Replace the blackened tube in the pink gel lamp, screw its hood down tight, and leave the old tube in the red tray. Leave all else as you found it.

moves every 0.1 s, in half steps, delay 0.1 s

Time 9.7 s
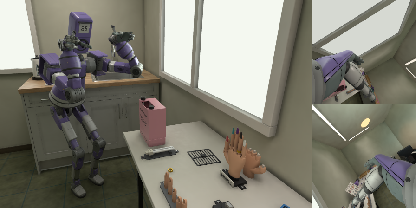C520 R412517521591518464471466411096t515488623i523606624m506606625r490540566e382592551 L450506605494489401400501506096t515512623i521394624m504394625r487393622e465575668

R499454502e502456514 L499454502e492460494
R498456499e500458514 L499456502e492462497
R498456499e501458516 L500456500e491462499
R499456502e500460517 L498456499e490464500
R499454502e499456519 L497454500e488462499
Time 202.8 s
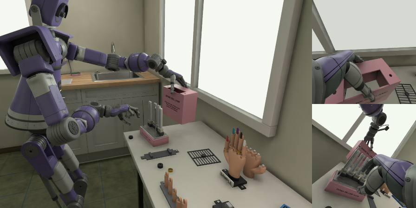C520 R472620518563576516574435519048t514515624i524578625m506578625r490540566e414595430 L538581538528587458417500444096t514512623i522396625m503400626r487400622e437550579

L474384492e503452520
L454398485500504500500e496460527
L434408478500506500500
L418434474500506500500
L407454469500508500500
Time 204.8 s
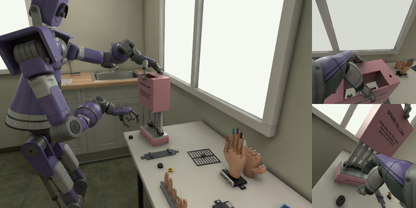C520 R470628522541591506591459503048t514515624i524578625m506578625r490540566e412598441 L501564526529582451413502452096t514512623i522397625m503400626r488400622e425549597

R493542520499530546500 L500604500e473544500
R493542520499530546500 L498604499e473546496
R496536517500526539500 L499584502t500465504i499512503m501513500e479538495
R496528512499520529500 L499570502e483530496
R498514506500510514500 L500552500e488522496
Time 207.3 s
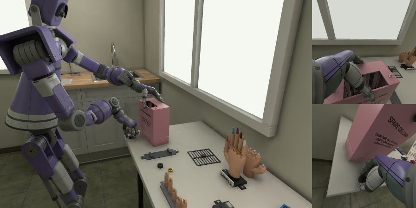C520 R466650526500600500597500476025t515526624i524565626m506565625r490540566e410598463 L501600526534580451412508453096t514511623i521398625m504400626r487400622e413567596

Rt500504500i500494500m500495500
Rt499500500i500499500m500495500
Rt500506499i499497499m500498499
Rt501514497i499495498m500497498r500500497
Rt502520494i499492497m500494496
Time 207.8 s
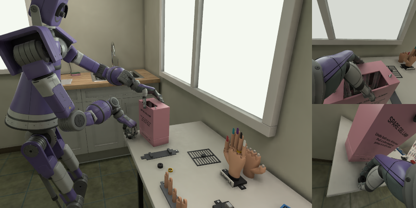C520 R466650526500600500597500476020t515526625i524561626m506561626r490540566e410598463 L501600526534580451412508452096t514511623i521398625m504400626r487400622e413567596

Rr500500497
Rt502518495i498490497m500491497r500500497
Ri498489497
Rr500500497 Lt500467503i499510502m501514500
hold
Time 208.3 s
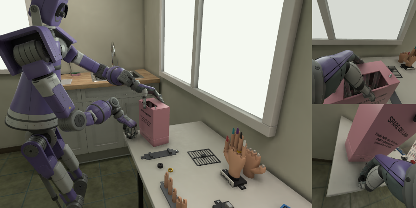C520 R466650526500600500597500476018t515529624i524561626m506561625r490540561e410598463 L501600526534580451412508453096t514511623i521398625m504400626r487400622e413567596

Rr500501497
Le490522490
Le479546478
Ri498491497r500501498 Le473558466
Le472558460
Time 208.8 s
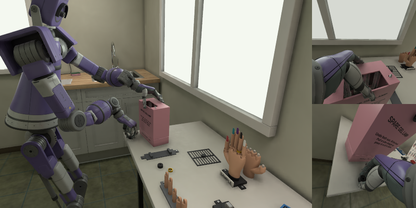C520 R466650526500600500597500476018t515528624i524561626m506561625r490541558e410598463 L501600526534580451412509452096t515510623i521398625m504400626r487400622e411572593

Le472556453
Le472554449
Le473552444
Le475548438
Le480534449
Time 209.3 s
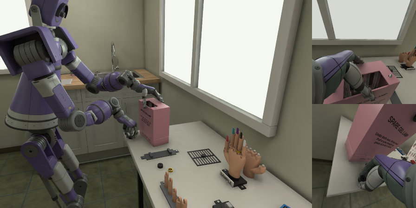C520 R466650526500600500597500476018t515528624i524561626m506561625r490542556e410598463 L501600526535580451412509453096t515510623i521398625m504400626r487400622e404586581

Lt498467503i500509502r500509501
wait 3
L500502500t499481504i499505502m501509501r500505501
Lt500497501i500501500m500501500r500501500
Lt501500500i500499500m500499500r500499500
Lt500499500i500498499m500498500r500498500
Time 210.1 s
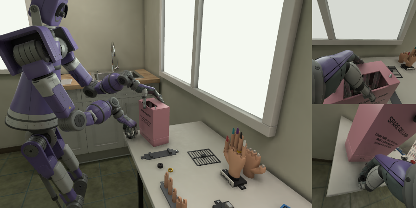C520 R466650526500600500597500476018t515528624i524561626m506561625r490542556e410598463 L501600526535580451412509452096t514513623i521399626m504400626r487401622e401591575

Lt500499500i500497499m500497500r500497500
Rt503518494r500501500 Lt500501500i500496499m500497500r500497500
Lt500505498i500489495m500492498r500491498
Lt500508496i500487493m500490496r500489496
Lt500505496i500492495
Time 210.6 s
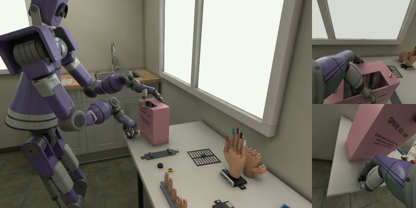C520 R466650526500600500597500476018t516529624i524561626m506561625r490543556e410598463 L501600526534580451412508452096t515516622i521394624m504395626r487395622e401591575

Lt500502498i500499499
Lt500499500m500498499
Lt499498501i500501501
Lt500499500
hold
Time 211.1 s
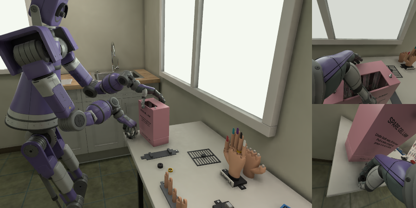C520 R466650526500600500597500476018t516529624i524561626m506561625r490543556e410598463 L501600526534580451412508453096t515519619i521387620m504387622r487387618e401590575

hold
hold
L497488505502500504500
L487460522504500512500
R500492500 L473440545501502516500
R500470500 L453448567490502508500
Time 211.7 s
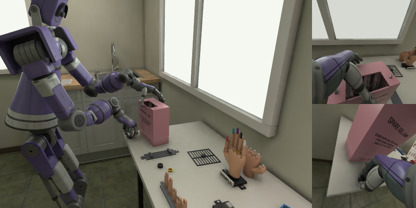C520 R466650526500600500597500476018t516529624i524561626m506561625r490543556e410598463 L499597528531582452412506452096t515519619i521387620m504386622r487387618e403589576

R500442500500490500500 L437474583478502497500
R499412502500474500500 L428502589466500486500
R500390500498458499500e535492464 L431532581459500478500
R503374500498448499500e552484461 L444570563454502475500
R500384500500448500500 L463584542457500477500
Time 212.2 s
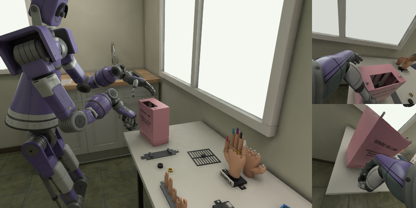C520 R466633526500600500600500492018t516529624i524561626m506561625r490543556e414598458 L484592547534568435412500453096t515519619i521387620m504386622r487387618e380587592

R500422500499464502500 L483564525470498484500
R500454500499480502500 L495540514481498492500
R502470501500488500500 L501528506487500494500
R502472501500488500500 L502526504487500494500
R500474500500488500500 L502524501487500494500
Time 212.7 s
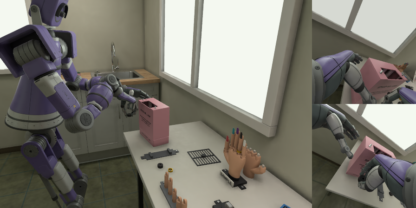C520 R466614526500600500598500521018t516529624i524561626m506561625r490543556e422594453 L480606553542545421411500454096t515519619i521387620m504386622r487387618e365585595

R500472500502486501500 L503524502489500495500
R500472500500486500500 L505524496489502495500e528466540
R503470500500488500500 L508524489487502494500e554440560
R503468500499486502500 L504532508487498494500e567422564
R504454498499478502500e543472484 L510546524484494491500
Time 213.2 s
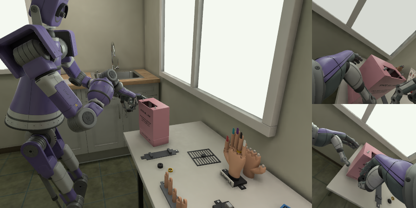C520 R466607526500600500595500533018t516529624i524561626m506561625r490543556e425593453 L481612551543533416411500455096t515519619i521387620m504386622r487387618e371577604

R505440496500468500500e566456473 L514560515476498488500
R511430495500464500500e572446467 L522562496473502486500
R524430487502454501500e564442462 L526548477478502489500
R538436480500446503500 L528530461486502495500
R555450470499442502500 L528516453492500497500
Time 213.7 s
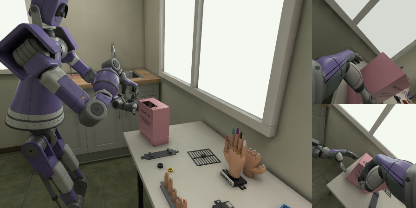C520 R468591525500600500581500559018t516529624i524561626m506561625r490543556e440581446 L486624553547512412412500453096t515519619i521387620m504386622r487387618e389575603

R568466462500438500500 L525508454
R579484457502438501500t501518495i498490497m499491496 L516504470
R584490454502440501500 L506502487
R587492453502440501500
R583496455502440501500
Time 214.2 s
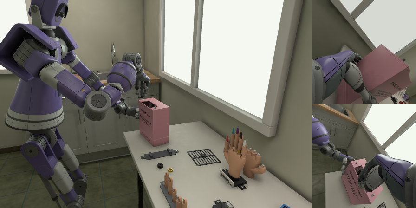C520 R486583515500600499539501592018t516529624i524561626m506561625r490543556e448569435 L491626544547509412412500453096t515519619i521387620m504386622r487387618e393580597

R574498461501446498500
R559498468501458498500
R535498481501474498500
hold
R501500498498498499500
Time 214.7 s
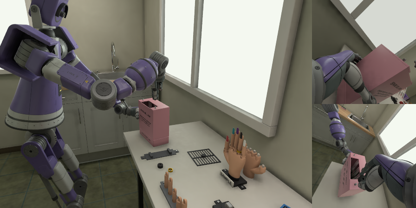C520 R503582506499600501499499600018t516528624i524561626m505561625r490543556e455559437 L491626544547509412412500453096t515519619i521387620m504386622r487387618e393580597

R500500500
hold
hold
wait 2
Re507480483
Re512462469
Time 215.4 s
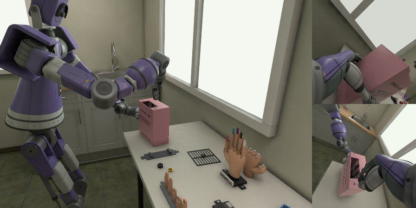C520 R503582506500600500498500600018t516528624i524561626m505561625r490543556e455559437 L491626544547509412412500453096t515519619i521387620m504386622r487387618e393580597

Re511452466
Re511452471
R500500500e510452475
Re509454477
Re508450481
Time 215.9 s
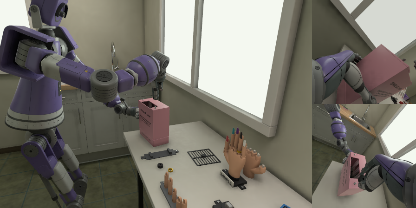C520 R503583506500600500498500600018t516528624i524561626m505561625r490543556e457548430 L491626544547509412412500453096t515519619i521387620m504386622r487387618e393580597

Re508456486
hold
hold
hold
L500500500
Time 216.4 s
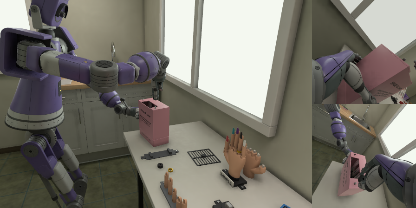C520 R503583506500600500498500600018t516528624i524561626m505561625r490543556e459540427 L491626544547509412412500453096t515519619i521387620m504386622r487387618e393580597

hold
R500506500
R499526502
R498544503
R499544502
R500534500
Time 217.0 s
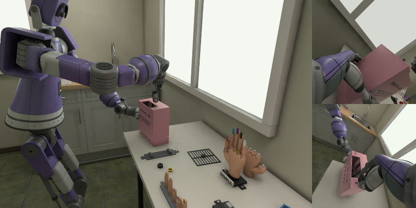C520 R503587506500600500498500600018t516528624i524561626m505561625r490543556e458542427 L491626544547509412412500453096t515519619i521387620m504386622r487387618e393580597

R500516500t500518495i498490496e500500500
hold
hold
hold
R500502500
